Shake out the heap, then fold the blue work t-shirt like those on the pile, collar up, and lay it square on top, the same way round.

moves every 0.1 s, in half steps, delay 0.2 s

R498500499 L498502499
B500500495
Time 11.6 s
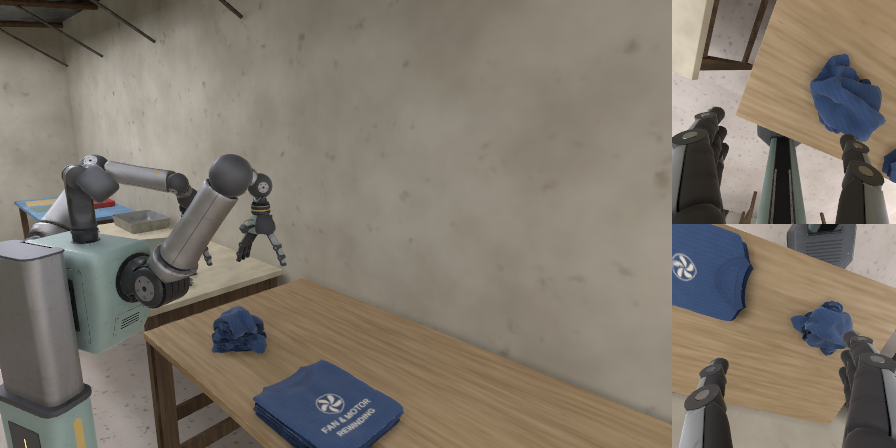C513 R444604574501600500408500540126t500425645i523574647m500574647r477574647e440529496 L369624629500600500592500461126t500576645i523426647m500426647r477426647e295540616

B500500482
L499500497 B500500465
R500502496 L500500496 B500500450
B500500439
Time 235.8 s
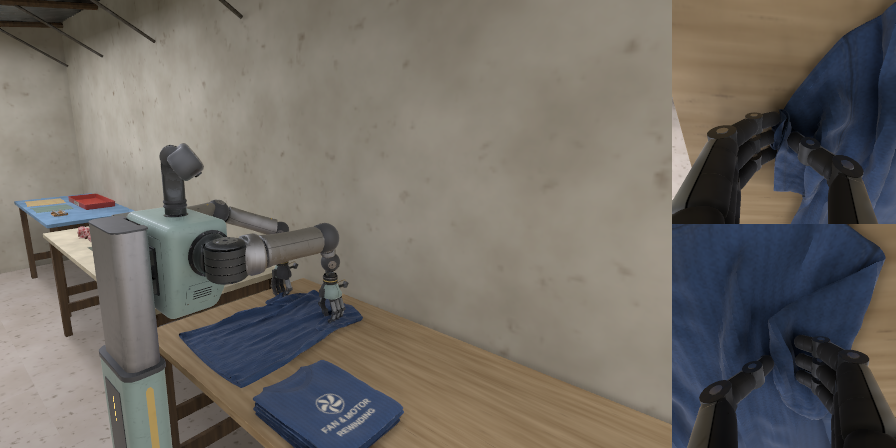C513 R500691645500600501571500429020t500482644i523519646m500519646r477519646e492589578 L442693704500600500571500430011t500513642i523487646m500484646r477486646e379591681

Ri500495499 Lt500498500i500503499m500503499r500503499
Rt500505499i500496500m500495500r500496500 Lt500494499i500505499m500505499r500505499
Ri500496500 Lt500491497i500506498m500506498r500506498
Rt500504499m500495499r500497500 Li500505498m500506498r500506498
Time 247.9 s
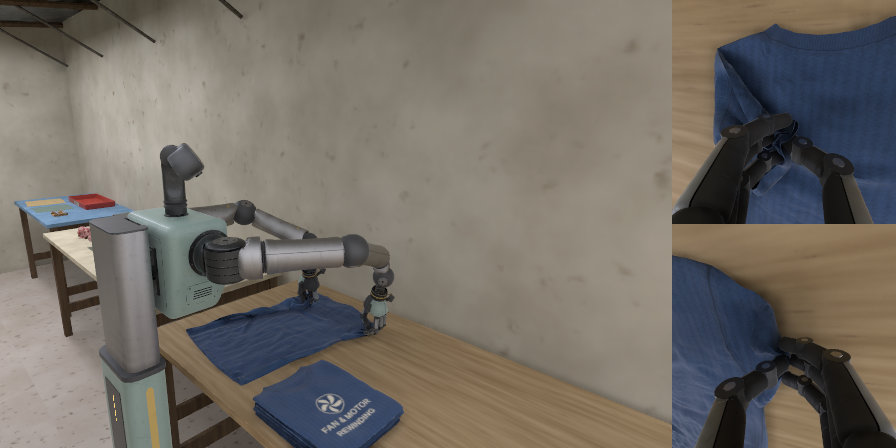C513 R537688612483597517569524432000t500496641i523504644m500513647r477503643e513588540 L475687673498593536571527435002t500505642i523499644m500486647r477498644e413587656

hold
hold
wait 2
L496502500
hold
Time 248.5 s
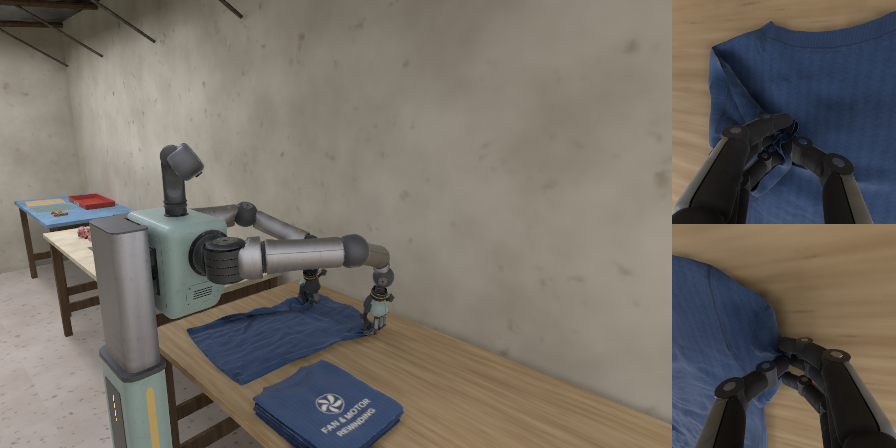C513 R537688612483597517569524432000t500496641i523504644m500513647r477503643e513588540 L476687673498593537570528435002t500505642i523500644m500486647r477498644e413587655

hold
L497500501
hold
L498500499
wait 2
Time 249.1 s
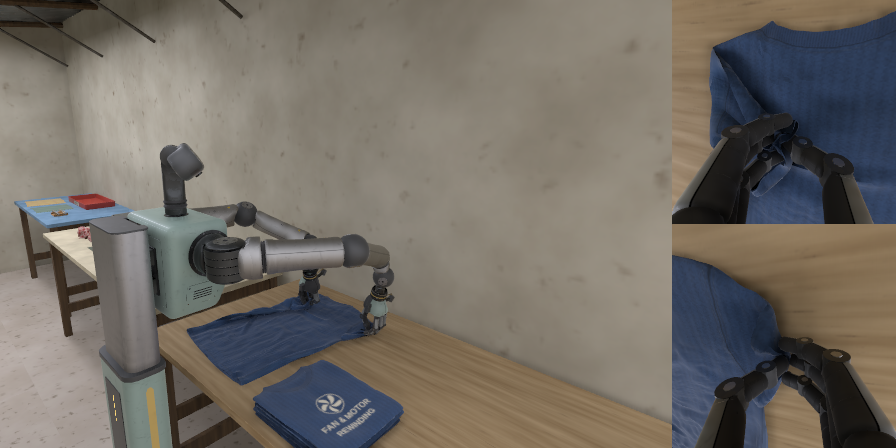C513 R537688612483597517569524432000t500496641i523504644m500513647r477503643e513588540 L476687673498593537570528435002t500505642i523500644m500486647r477498644e413587655

L503500495
L507500490501500498500
L513502486
L517502483504500497500
L518500480
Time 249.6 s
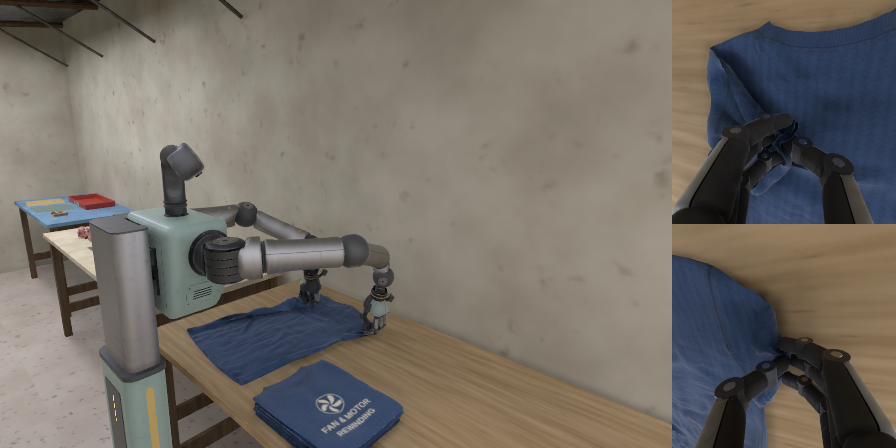C513 R537688612483597517569524432000t500496641i523504644m500513647r477503643e513588540 L477687671498593537571527435002t500505642i523500644m500486647r477498644e414588653

L518500480502500496500
L520500481502500496500
L517500482
L514502484503500499500
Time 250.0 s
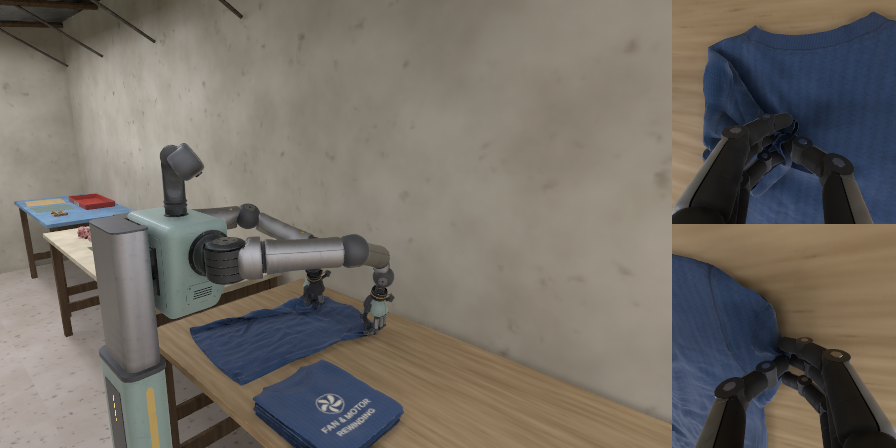C513 R537688612483597517569524432000t500496641i523504644m500513647r477503643e513588540 L482687667500592539571527435002t500505642i523500644m500486647r477498644e417589649

L510502489
L505500494501500498500
hold
hold
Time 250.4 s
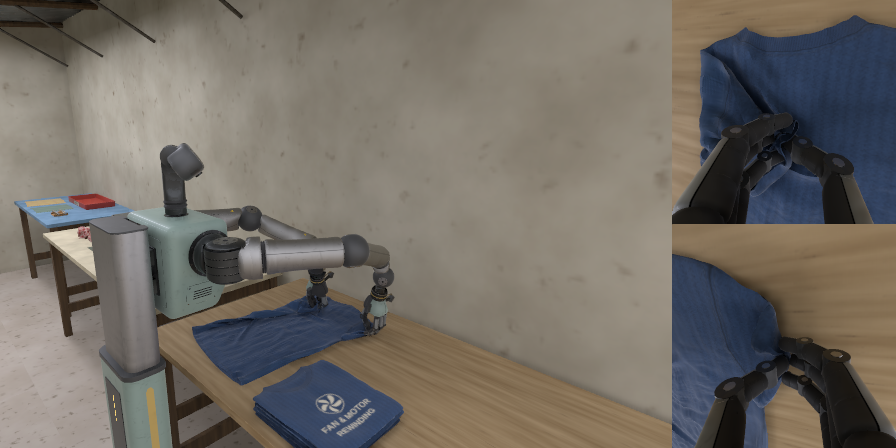C513 R537688612483597517569524432000t500496641i523504644m500513647r477503643e513588540 L485687665500592540571528435002t500505642i523500644m500486647r477498644e419589646

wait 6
L498506499t500493497i500499500m500512496r500500499
L499512497t500504500i500489502m500502498r500490502
L500510496t500518503i500480503m500491499r500479503
L503506495t500524502i500480502m500486499r500476502
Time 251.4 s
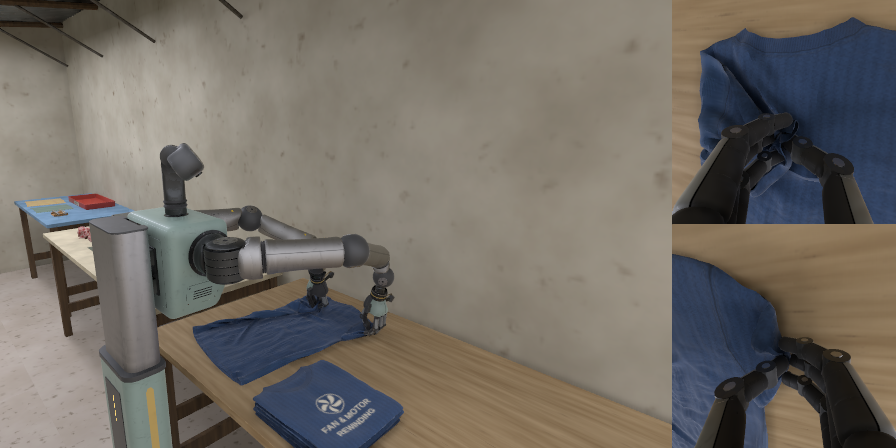C513 R537688612483597517569524432000t500496641i523504644m500513647r477503643e513588540 L485688665501592540571527435002t500505642i523499644m500486648r477498644e420590645

L503502495t500522502i500481501m500486500r500480501
L501500494t500512501m500492500r500490500
L503498495m500497500
L503496495
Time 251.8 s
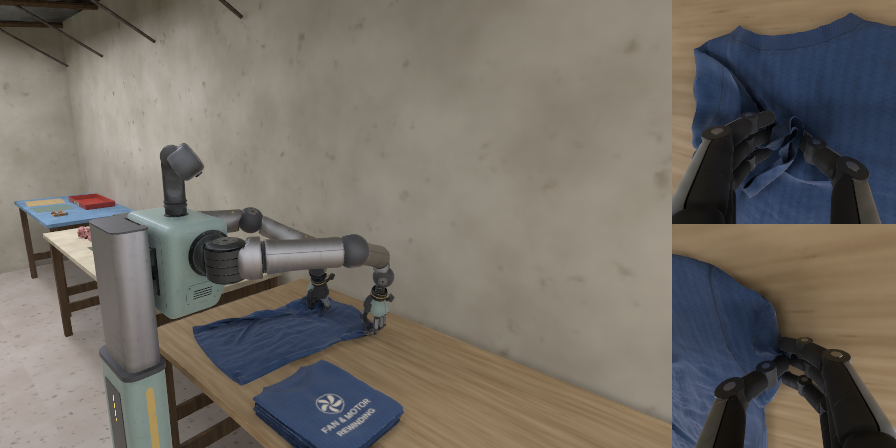C513 R537688612483597517569524432000t500496641i523504644m500513647r477503643e513588540 L486689664501592540571527435036t500527645i523476647m500473647r477473646e420591644

L500494496
L500490496
L499486497
L498480499
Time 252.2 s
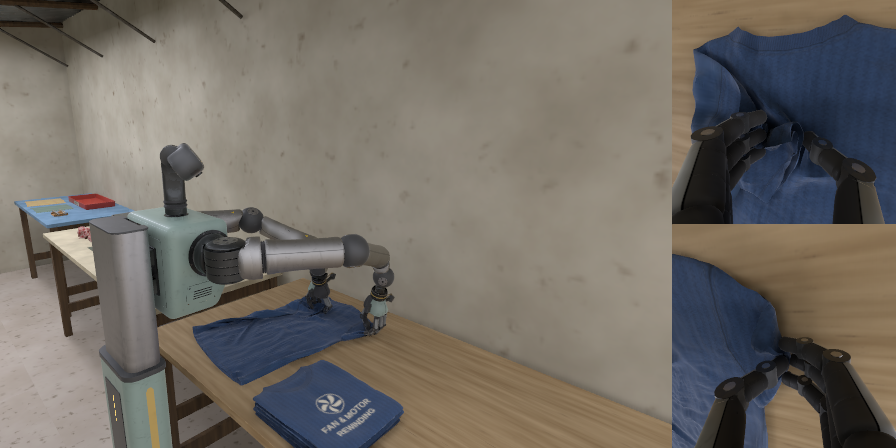C513 R537688612483597517569524432000t500496641i523504644m500513647r477503643e513588540 L486688663501592540571527435040t500529645i523472647m500472647r477472646e421590643

L494470504
L490462507
L484462510497502496500
L475464515496502494500
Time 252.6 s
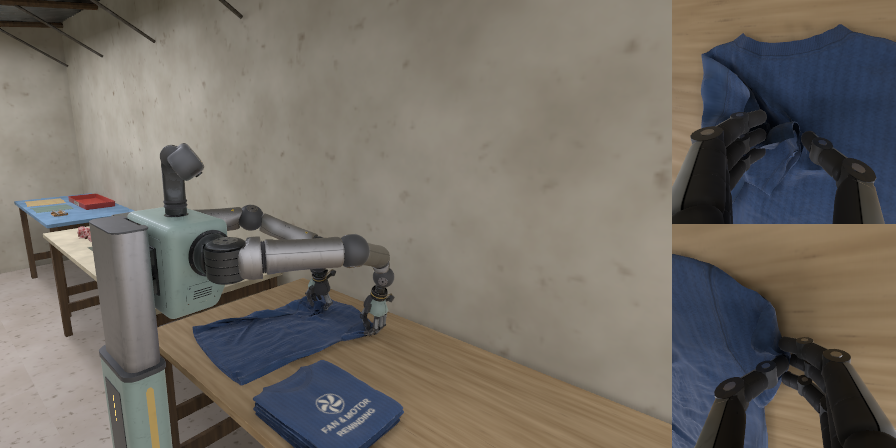C513 R537688612483597517569524432000t500496641i523504644m500513647r477503643e513588540 L486682663501592540571527436040t500529645i523472647m500472647r477472646e420586645

L462458524493502492500
L451448530490502489500
L442446535489502486500
L437450535489504486500
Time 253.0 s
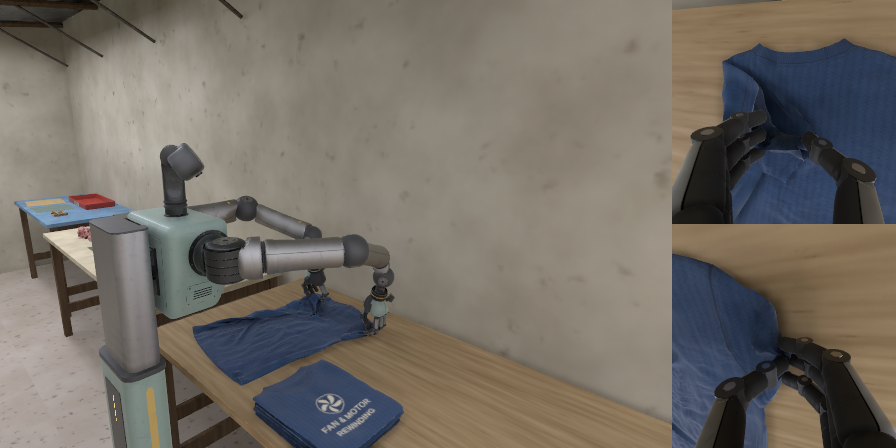C513 R537688612483597517569524432000t500496641i523504644m500513647r477503643e513588540 L481673668506593536572521433040t500529645i523472647m500472647r477471646e409577659

L435456536490504489500
L433460535492502489500
L432462537493502488500
L431466534492502489500
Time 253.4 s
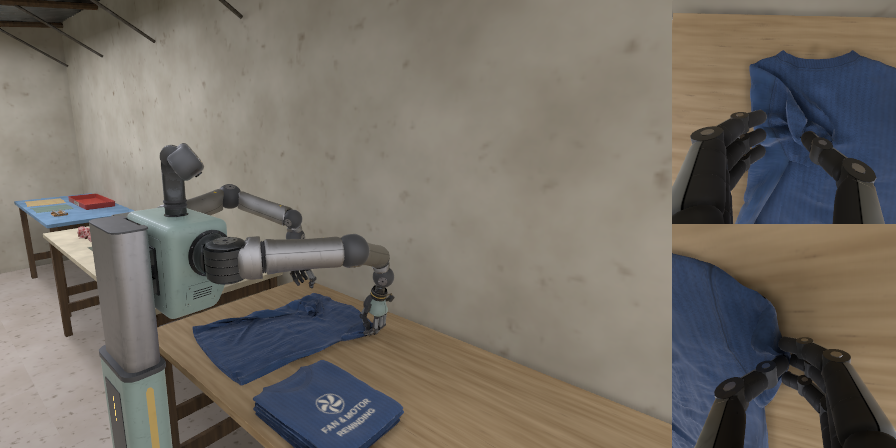C513 R537688612483597517569524432000t500496641i523504644m500513647r477503643e513588540 L468662675517594529571509430040t500529645i523472647m500472647r477471646e387571675

L428468535493502490500e398486534
L428472535493502490500
L427474534494502489500
L425478533493502488500
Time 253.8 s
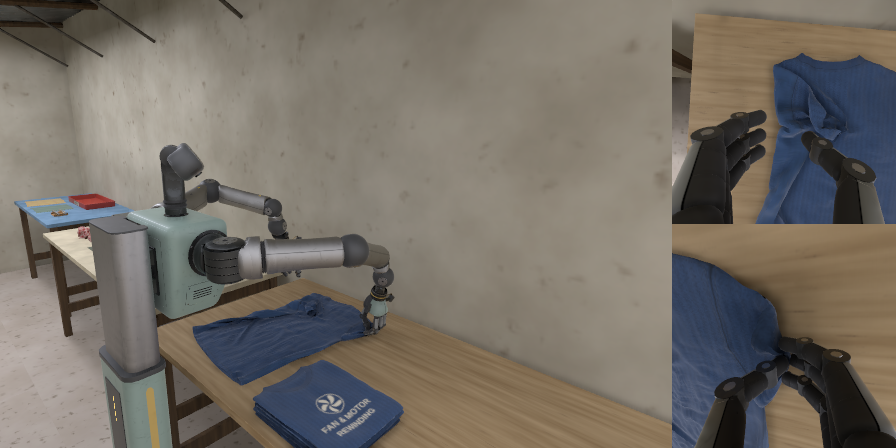C513 R537688612483597517569524432000t500496641i523504644m500513647r477503643e513588540 L453655683525594524571500429040t500529645i523472647m500472647r477471646e364568683

L422480534492502489500
L425486533493502490500
L439492527495502491500
L456496519
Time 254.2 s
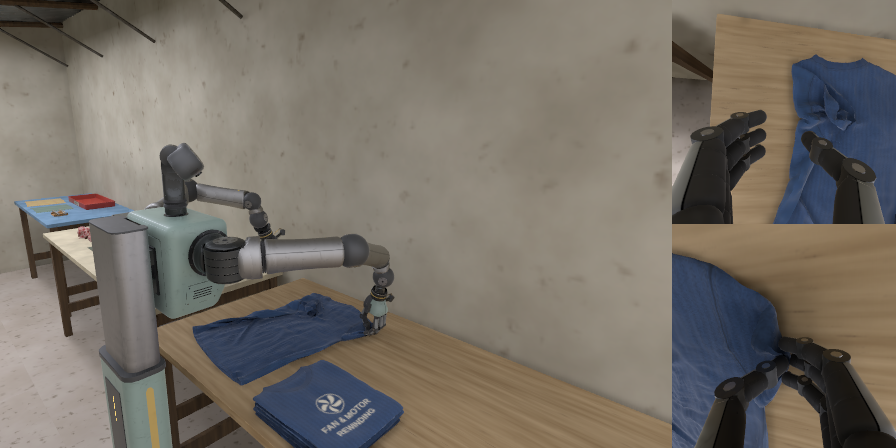C513 R536688612483597517569524432000t500496641i523504644m500513647r477503643e513588540 L437650691533592519569490428040t500529645i523472647m500472647r477471646e339571686

L476498509499500497500
hold
L498500499500500500500
hold
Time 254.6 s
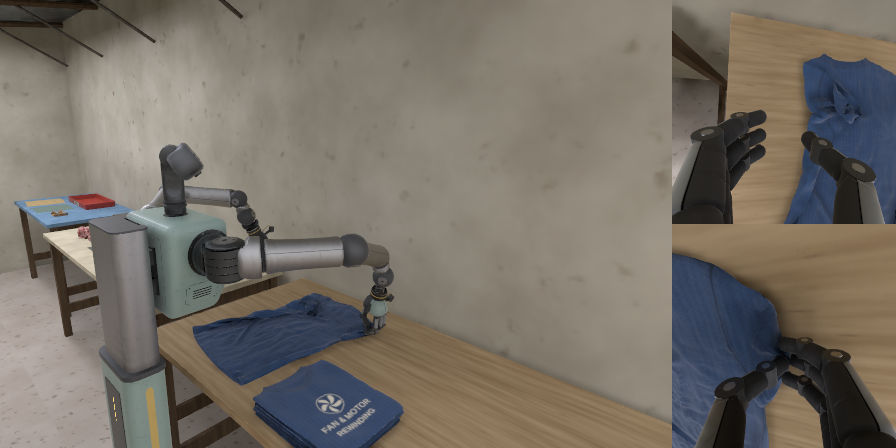C513 R536688612483597517569524432000t500496641i523504644m500513647r477503643e513588541 L429649695537591517568486428040t500529645i523472647m500472647r477471646e330573685

hold
R494492504501500498500 L501502498
R487484509500500496500
R479474517499500493500
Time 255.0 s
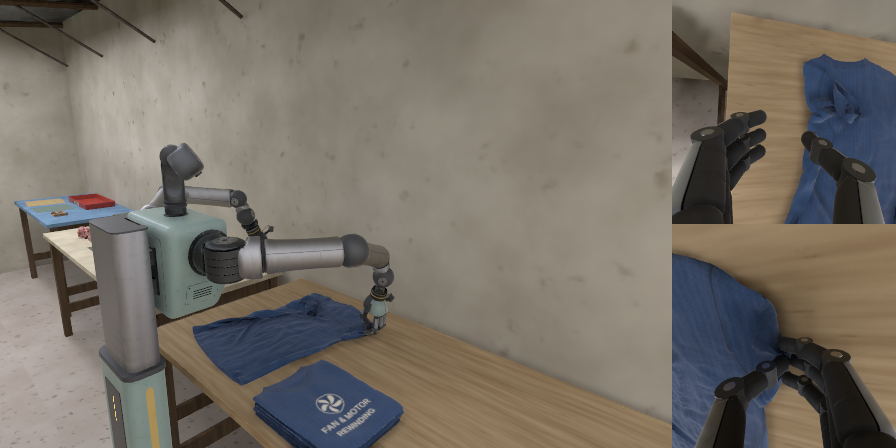C513 R536688612483597517569524432000t500496641i523504644m500513647r477503643e513588540 L429649695536592517568486428040t500529645i523472647m500472647r477471646e331573685

R474468523499500493500
R470466526499502493500
R469466528499502493500t500508497
R467468529498500490500
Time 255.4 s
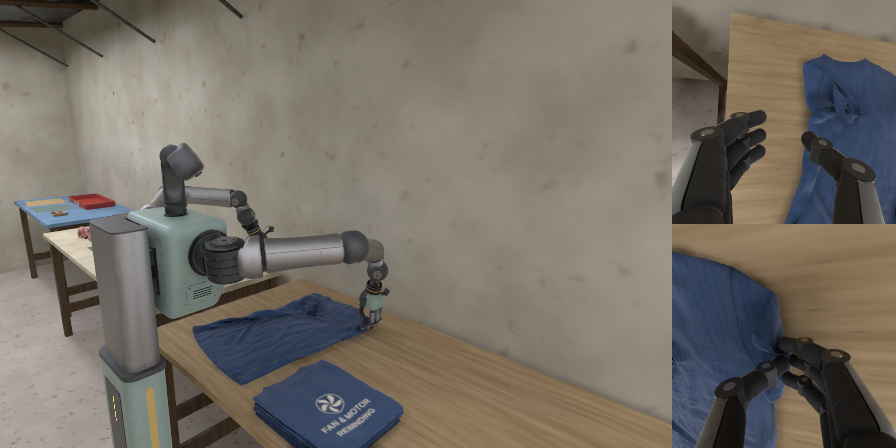C513 R532682616488598516570520431000t500496641i523503644m500513647r477503643e512584541 L430649695536592517568486428040t500529645i523472647m500472647r477471646e331573685

R464470530498500490500r500499500
R464474530498500490500t500508496m500488496
R464476530495500491500t500508496i500498500
R466476530495502491500r500499500
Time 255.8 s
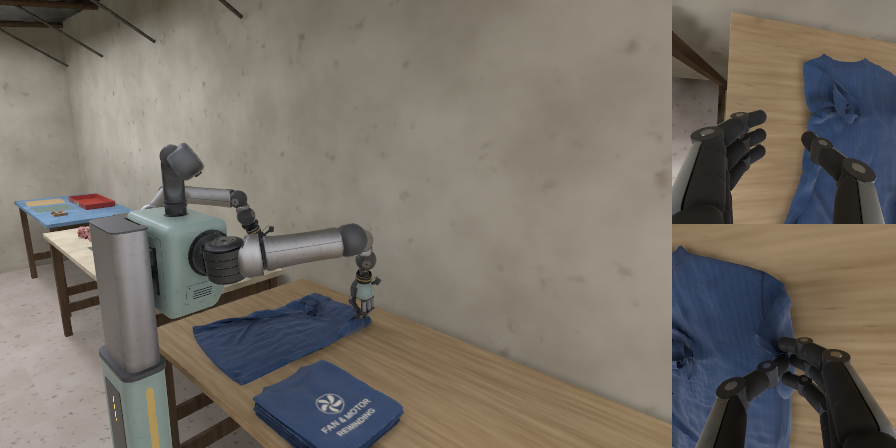C513 R526675623495599515571514431000t500497642i523503644m500514648r477503643e511579545 L430649695536592517568486428040t500529645i523472647m500472647r477471646e331573685

R465478532496502489500m500487495
R461480530496500489500t500508496r500499500
R461480530496500489500
R462482533496500489500r500499500
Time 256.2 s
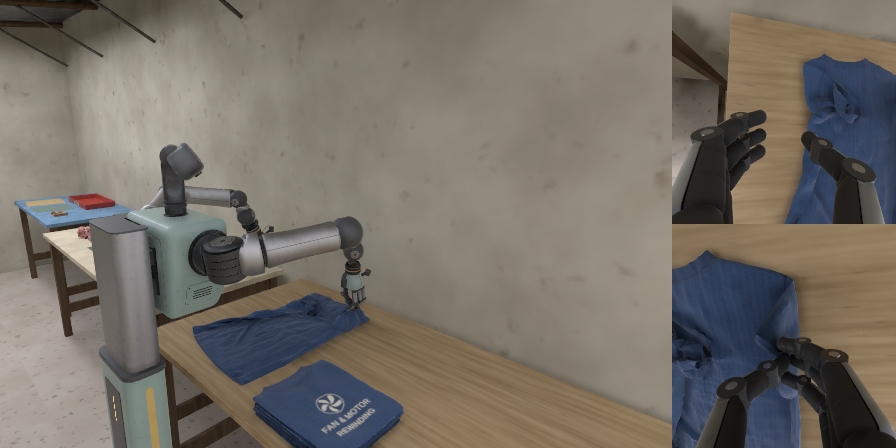C513 R518670630502599512571507430000t500497642i523502644m500514648r477502644e507576553 L430649695536592517568486428040t500529645i523472647m500472647r477471646e331573685

R462488533496500489500
R460492534496500489500
R460498534496502489500
R460504534496502489500i500499500
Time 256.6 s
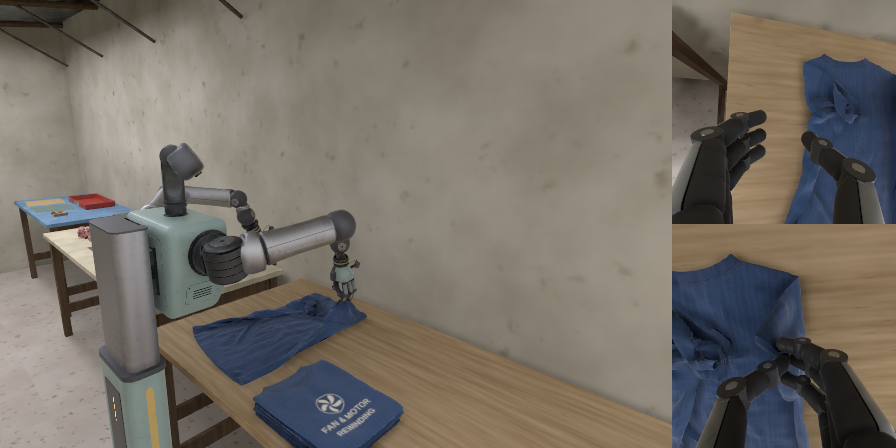C513 R510667638510599509571499430000t500497642i523501644m500514648r477501644e502574563 L430649695536592517568486428040t500529645i523472647m500472647r477471646e331573685

R460510534499500488500e458490551
R463516531499500488500t500509496m500486495e455486549
R463518531498500490500
R463520531498500490500r500499500
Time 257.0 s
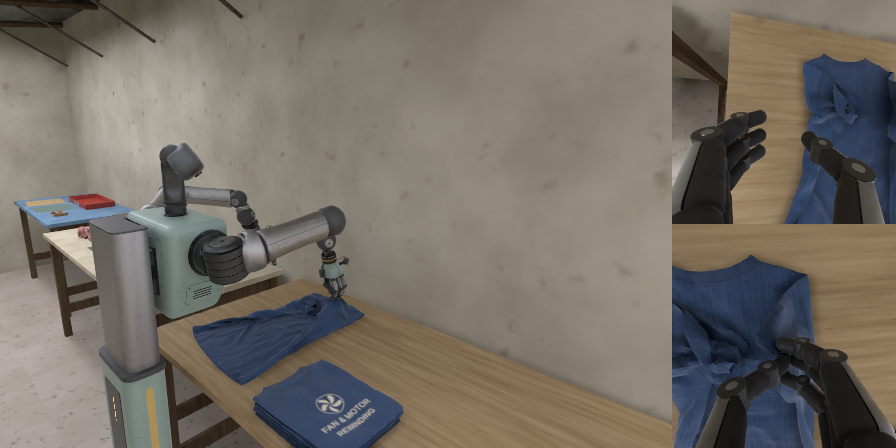C513 R502668646518598506570492429000t500497642i523501644m500514648r477501644e493572574 L430649695536592517568486428040t500529645i523472647m500472647r477471646e331573685

R463524531498500490500
R464524530500500491500i500499500m500485495
R463524531501500489500r500498499
R466526530501500489500t500509495
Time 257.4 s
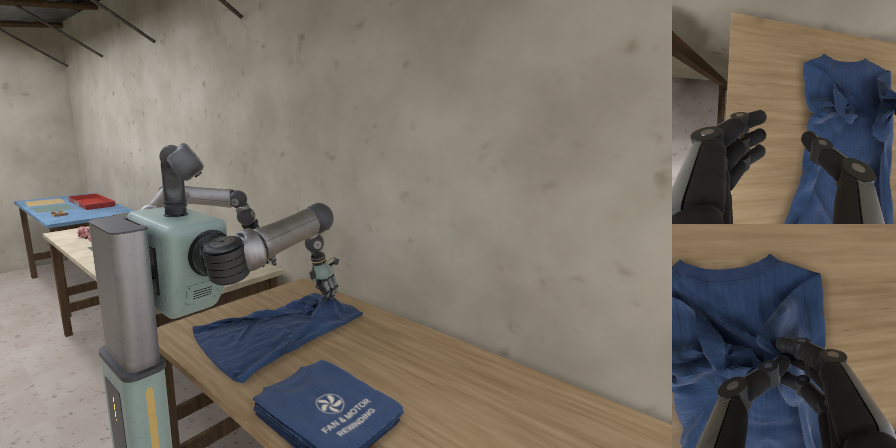C513 R495672653525597504569486429000t500498642i523501644m500514648r477501644e484575584 L430649695536592517568486428040t500529645i523472647m500472647r477471646e331573685

R464528530500502491500i500499499
R467530529500502491500m500485494
R467532529500500491500
R469534528500500491500
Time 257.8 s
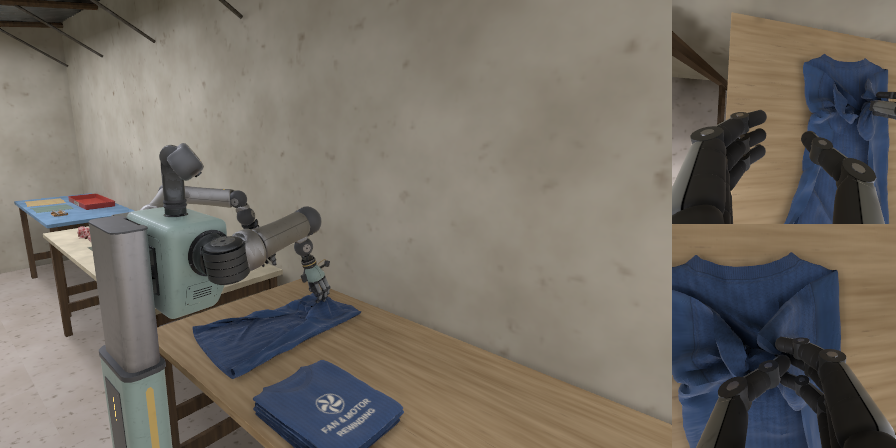C513 R488678660531595504567481429000t500498642i523500643m500514649r477500643e473581593 L430649695536592517568486428040t500529645i523472647m500472647r477471646e331573685

R471536524500500491500
R475530519501500494500
R483520512500500496500
R493510506 L499500497
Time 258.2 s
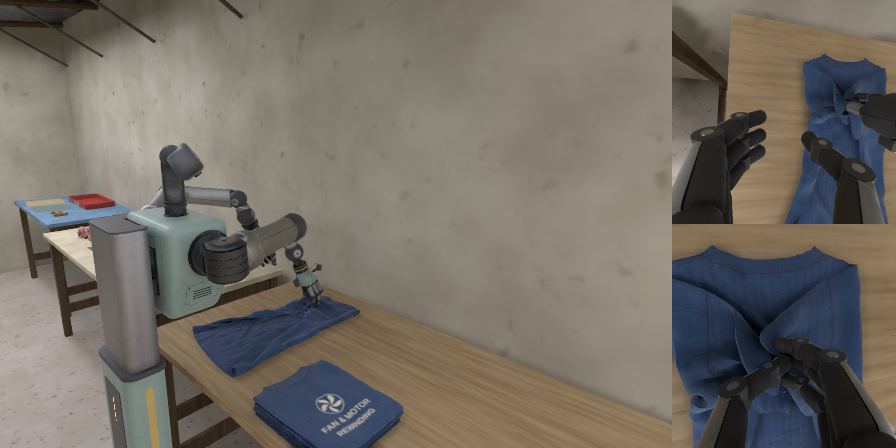C513 R482685666537593503566476429000t500498642i523500643m500514649r477500643e461588599 L429649695536592517568486428040t500529645i523472647m500472647r477471646e331573685

hold
hold
hold
hold
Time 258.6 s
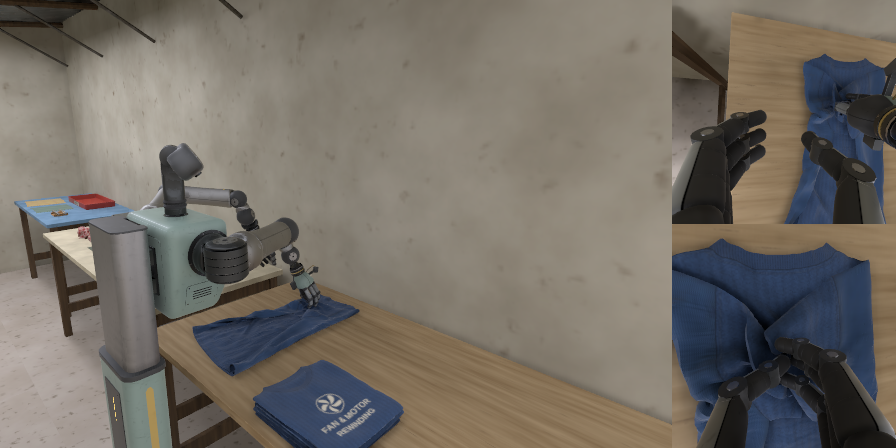C513 R480687668538592502566474429000t500498642i523500643m500514649r477500643e458590600 L429649695536592517568486428040t500529645i523472647m500472647r477471646e331573685

hold
R500502496
hold
hold
hold
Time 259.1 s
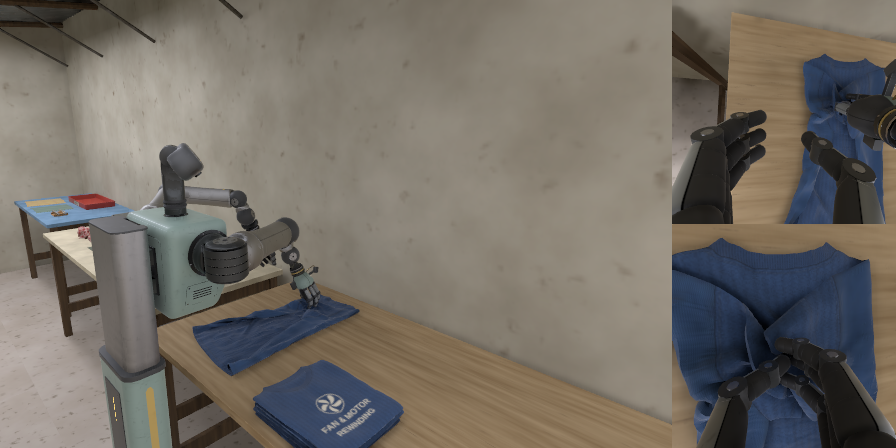C513 R480687668538592502566475429000t500498642i523500643m500514649r477500643e458590600 L429649695536592517568486428040t500529645i523472647m500472647r477471646e331573685

R496502503506498501500
R492502507511496501500
R489502508509498500500
R489504508
R491506505t500500499i500506502m500492496r500506502
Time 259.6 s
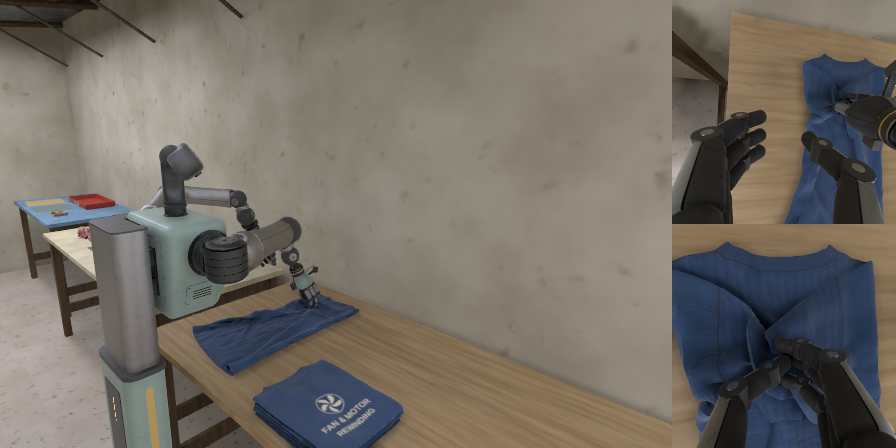C513 R479687669538592507567478429000t500498642i523500643m500514649r477500643e461589599 L429649695536592517568486428040t500529645i523472647m500472647r477471646e331573685

R495506502t500485502i500519503m500505498r500518503
R497506501t500474503i500520503m500513498r500520502
R498504499t500473503i500521502m500516499r500522502
R496502500t500483501i500514501m500511500r500521501
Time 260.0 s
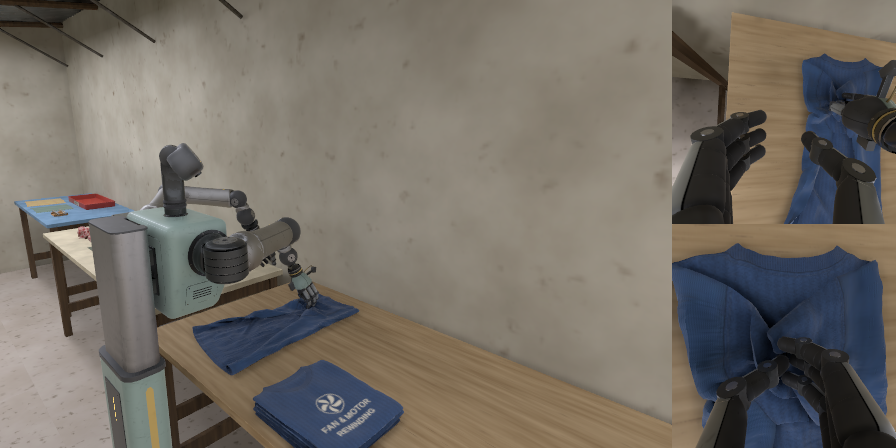C513 R478688671538592508567478429005t500492643i523510645m500515647r477510645e459590599 L429649695536592517568486428040t500529645i523472647m500472647r477471646e331573685

R495498502m500505500r500517500
R495498502t500496500i500504500m500501500r500510500
R497496501r500501500
R498494499t500499500r500495500
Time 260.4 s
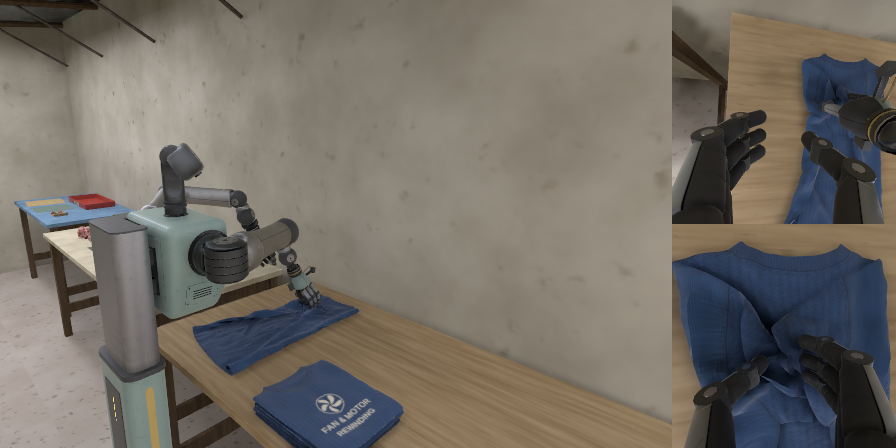C513 R477688672538592508567478429039t500471645i523527647m500528647r477532646e457591600 L429649695536592517568486428040t500529645i523472647m500472647r477471646e331573685

R498490499
R499486497
R500478496
R502468492
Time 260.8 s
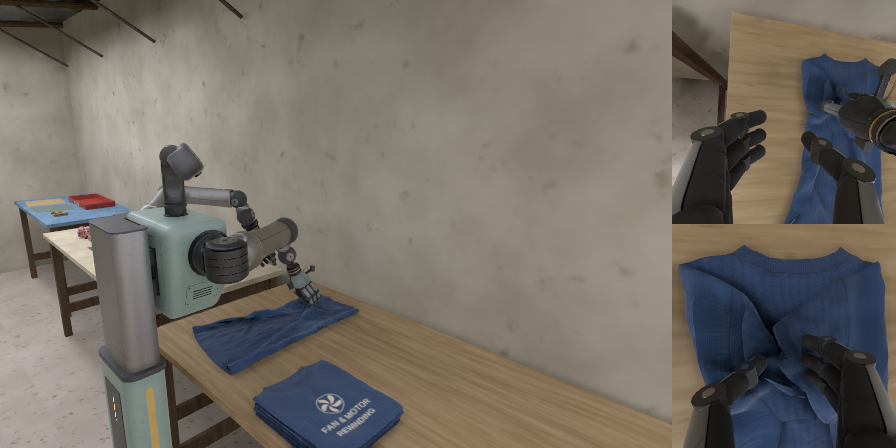C513 R477686672538592508567478429040t500470645i523528647m500528647r477530646e457589600 L429649695536592517568486428040t500529645i523472647m500472647r477471646e331573685

R506462487
R508462482501500503500
R511460476505498504500
R519450465510498507500
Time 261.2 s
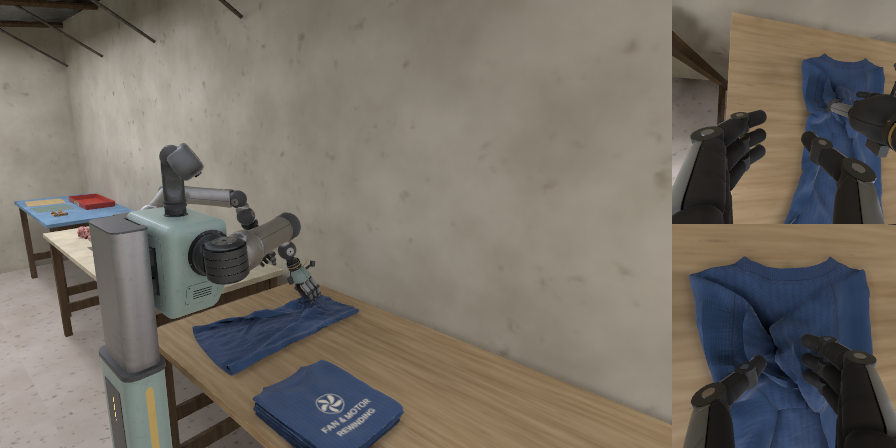C513 R477679671538592508567479429040t500470645i523528647m500528647r477529646e462583598 L429649695536592517568486428040t500529645i523472647m500472647r477471646e331573685

R527438451515496511500e607448433
R533438440514496513500
R537444436512498512500
R537452431511498510500
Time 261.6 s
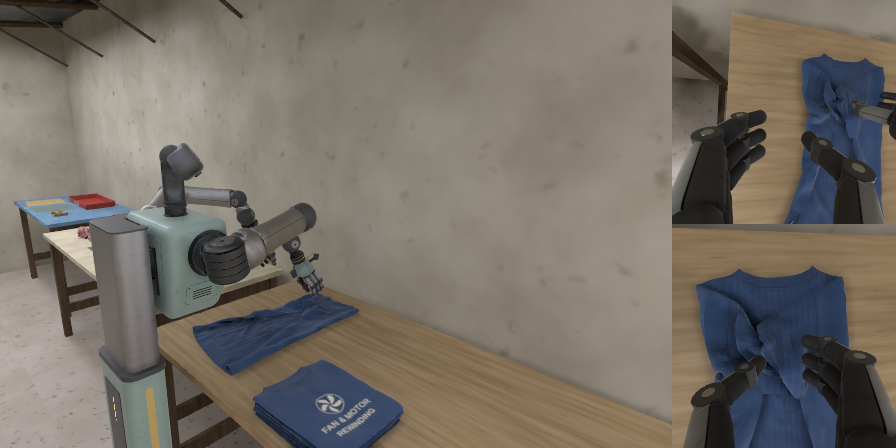C513 R482667663532593517569489429040t500470645i523528647m500528647r477529646e482572584 L429649695537592517568486428040t500529645i523472647m500472647r477471646e331573685

R538456429509498509500
R538460427509498509500
R540466428509498509500
R542472425507498508500
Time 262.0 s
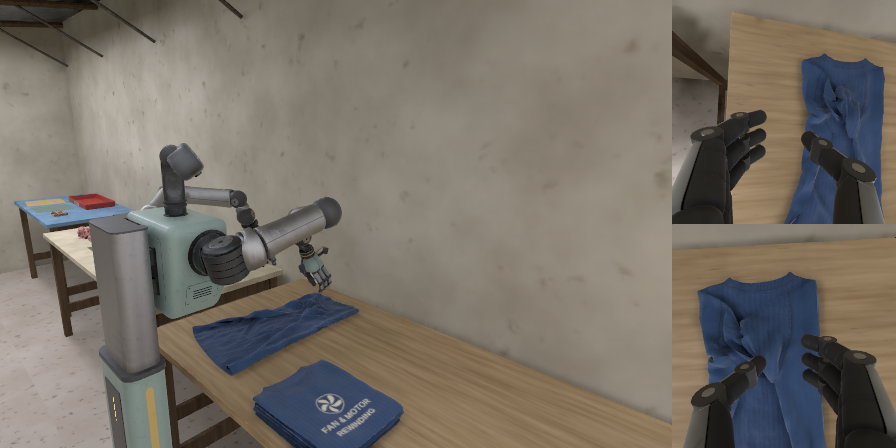C513 R490657648526593525571499429040t500470645i523528647m500528647r477529646e499565564 L429649695536592517568486428040t500529645i523472647m500472647r477471646e331573685

R540474424508498506500
R541480422508498506500
R540486424507498508500
R533494438506498507500
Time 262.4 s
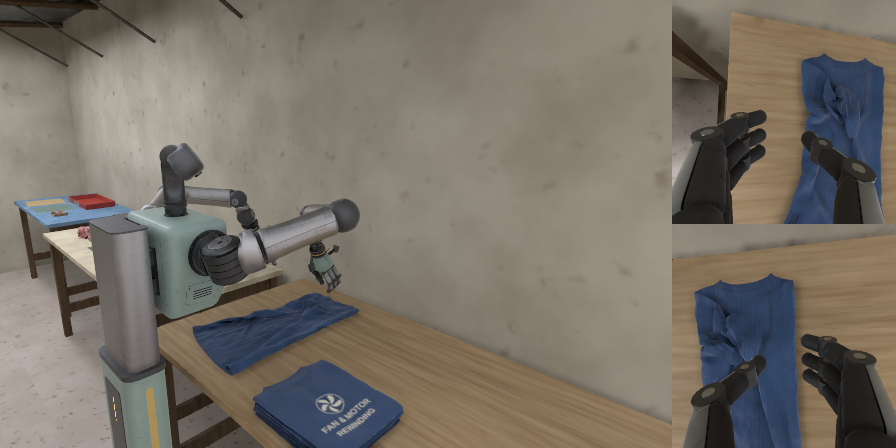C513 R498650632521592532572508431040t500470645i523528647m500528647r477529646e509564541 L429649695536592517568486428040t500529645i523472647m500472647r477471646e331573685

R524498454505498504500
R512500475
hold
R498502499500500500500
